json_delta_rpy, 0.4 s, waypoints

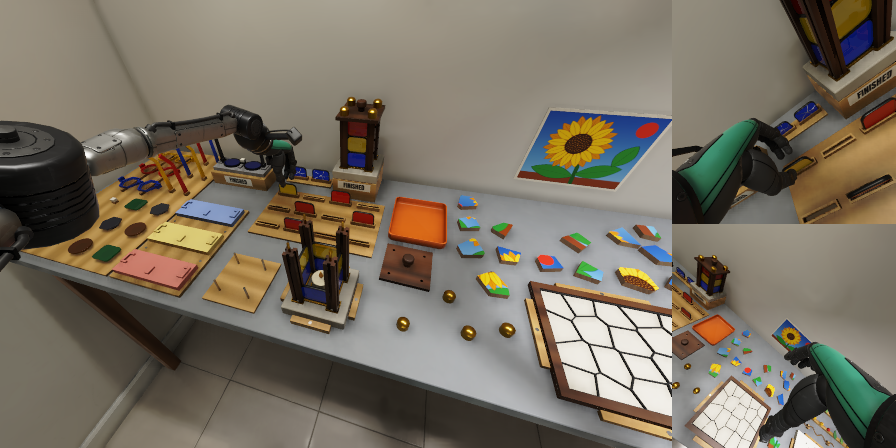R 408 -364 418, 1 0 -100, 100 -1 1, 96, tips 15 -12 123, 21 106 124, 4 106 125, -13 107 122, -28 104 102. L 746 249 63, 1 1 -100, -99 14 -1, 21, tips 15 -29 125, 24 -65 125, 6 -65 126, -10 -40 66, -21 -39 59. Base. Head 9 33. Camera 161 13 461, 72 13 -68, 15 -99 -3

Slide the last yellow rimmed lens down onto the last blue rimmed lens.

{"right": {"position": {"x": 0.3, "y": 0.1, "z": -0.1}}, "left": {"position": {"x": -0.2, "y": -1.3, "z": -18.5}, "rotation": {"roll": -0.1, "pitch": 0.4, "yaw": -0.5}, "grip": 0.05, "thumb": {"thumb_x": 0.1, "thumb_y": -9.2, "thumb_z": 0.0}, "index": {"index_x": 0.0, "index_y": 8.0, "index_z": 0.0}, "middle": {"middle_x": 0.0, "middle_y": 9.5, "middle_z": 0.0}, "ring": {"ring_x": -0.1, "ring_y": -0.3, "ring_z": -0.4}, "little": {"little_x": 0.6, "little_y": -0.1, "little_z": -0.3}}, "base": {"forward": 0.1, "left": 0.1, "turn_left": 0.0}}
